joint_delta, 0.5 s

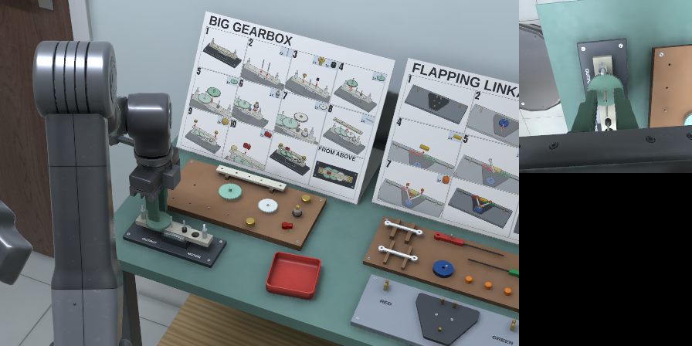R joints -24 33 93 0 54 114, 502 128 72, 0 0 -100, 100 0 0, 20. Torso joints 380. Base. Camera -545 -489 1195, 71 28 -65, 38 -92 2

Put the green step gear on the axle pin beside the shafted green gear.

R555498386500616445500 B500500500
